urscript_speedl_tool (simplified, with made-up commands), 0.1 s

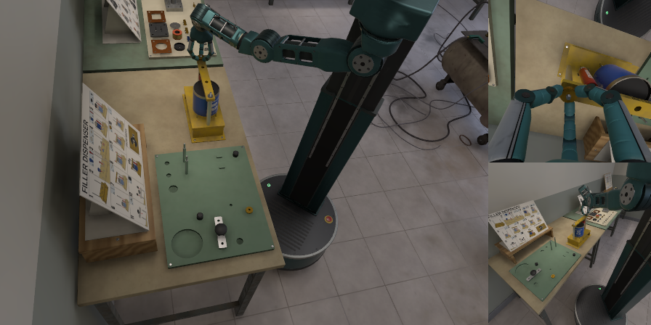R -55 965 1253, 0 100 0, -1 0 -100, 20, tips 0 -20 152, 15 9 151, -14 8 151. Base. Camera 1974, 11 80 59, 99 -13 0

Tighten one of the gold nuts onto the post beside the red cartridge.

speedl(in_tool([0.000, 0.000, 0.000, 0.00, 0.00, 0.00]), a=5)
rq_move(247)
set_thumb([0.000, -0.103, 0.064])
set_index([0.108, 0.059, 0.099])
set_middle([-0.101, 0.061, 0.101])
set_base([0.000, 0.000, 0.00])
